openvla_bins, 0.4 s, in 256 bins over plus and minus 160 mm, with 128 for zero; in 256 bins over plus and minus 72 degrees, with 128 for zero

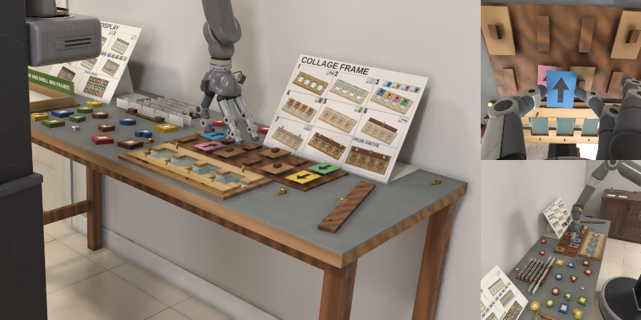R -63 -83 1729, -6 95 32, 73 26 -63, 51, tips 0 -38 176, 30 113 166, 0 36 178, -30 111 168. Base. Camera 539, 6 -95 -32

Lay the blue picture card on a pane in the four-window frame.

48 137 90 128 127 128 61 128 128 128 128 127 129 128 128 128 128 128 128 128 128 128
